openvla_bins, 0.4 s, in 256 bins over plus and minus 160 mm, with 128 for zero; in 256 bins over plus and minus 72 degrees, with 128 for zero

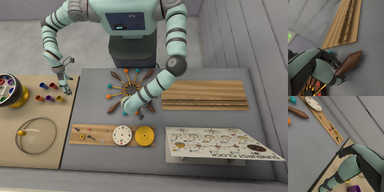R -448 -60 886, 5 35 93, 7 93 -36, 81, tips 13 -10 103, 18 89 104, 3 90 105. L 18 51 899, 6 36 93, -70 68 -22, 26, tips 13 -20 105, 20 -59 105, 5 -59 105. Base. Camera 1619, -6 -35 -93

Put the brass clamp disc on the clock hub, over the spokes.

128 128 128 128 128 128 255 128 128 128 128 128 128 128 128 128 127 124 117 128 128 128 85 128 128 128 128 128 128 128 128 128 128 128 128
